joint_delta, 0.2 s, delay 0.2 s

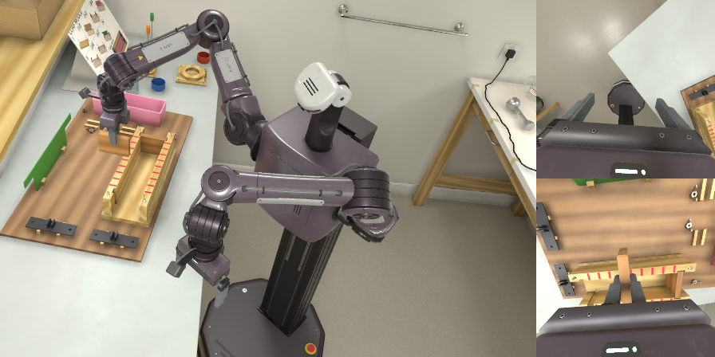R joints 24 132 -39 109 -69 32 -33, 282 -564 203, 0 -1 -100, -82 -57 0, 15. L joints 143 6 -127 79 -74 57 153, 510 52 327, 0 0 -100, 0 -100 0, 110. Torso joints 729. Base. Camera 990 458 1280, -61 -38 -69, -65 74 17

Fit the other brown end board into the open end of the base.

R437497676619501517699485 L500500501500500500501500 B500500500
